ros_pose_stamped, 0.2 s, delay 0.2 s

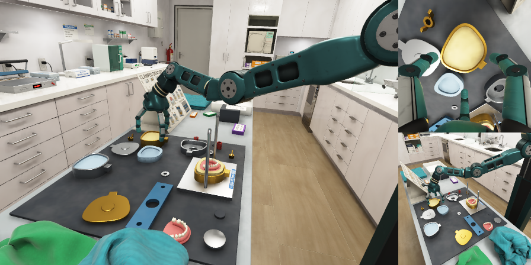R 679 -233 956, 5 -3 -100, -95 -31 -4, 111, tips 0 -66 155, 54 31 155, -54 31 155. Base. Camera 275 485 1287, 27 -88 -38, -95 -32 5
pose: {position: {x: 0.6790, y: -0.2328, z: 0.9563}, orientation: {x: -0.808, y: 0.588, z: -0.028, w: 0.005}}
gripper: {position: 0.1112}
thumb: {thumb_x: 0.0000, thumb_y: -0.0661, thumb_z: 0.1545}
index: {index_x: 0.0545, index_y: 0.0314, index_z: 0.1552}
middle: {middle_x: -0.0543, middle_y: 0.0313, middle_z: 0.1550}
base: {forward: 0.0000, left: 0.0000, turn_left: 0.000}

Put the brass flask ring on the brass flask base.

pose: {position: {x: 0.6766, y: -0.2295, z: 0.9527}, orientation: {x: -0.814, y: 0.580, z: -0.024, w: 0.004}}
gripper: {position: 0.0970}
thumb: {thumb_x: 0.0000, thumb_y: -0.0565, thumb_z: 0.1532}
index: {index_x: 0.0408, index_y: 0.0238, index_z: 0.1532}
middle: {middle_x: -0.0406, middle_y: 0.0234, middle_z: 0.1529}
